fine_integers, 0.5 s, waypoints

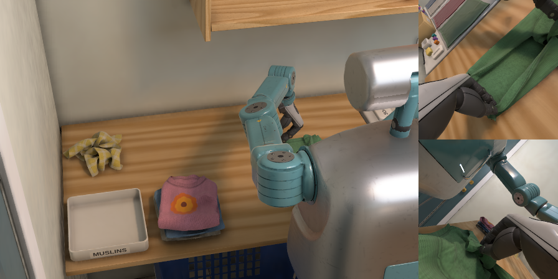R 336 29 51, -12 58 -81, -15 79 59, 0, tips 15 40 124, 21 50 126, 6 50 125. L 574 59 34, 0 45 -89, -1 89 45, 0, tips 16 -39 126, 22 -51 126, 4 -47 124. Base. Camera -791 575 1234, 75 -16 -64, -20 -98 1
33648,2879,5141,2794,-29153,-9491,0,1527,3967,12445,2139,5034,12559,573,4991,12491,57426,5937,3390,95,-30537,-7277,0,1577,-3891,12591,2167,-5122,12580,352,-4658,12402,0,0,0

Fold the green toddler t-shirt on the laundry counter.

33440,2007,4042,3522,-28737,-9790,0,1974,7407,10663,1835,2748,11369,491,3940,11871,57420,5674,3067,106,-30476,-7668,0,1934,-7808,10619,1837,-2801,11386,512,-3791,11877,-25,11,1
